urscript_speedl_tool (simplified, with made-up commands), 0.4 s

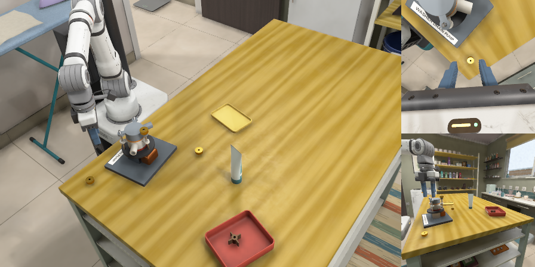R -393 824 856, 1 100 -1, 28 -1 -96, 40. Camera 1025, -5 70 71, 100 7 0

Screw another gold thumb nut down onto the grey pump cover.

speedl(in_tool([-0.126, -0.007, 0.193, -0.01, 0.00, -1.96]), a=5)
rq_move(163)
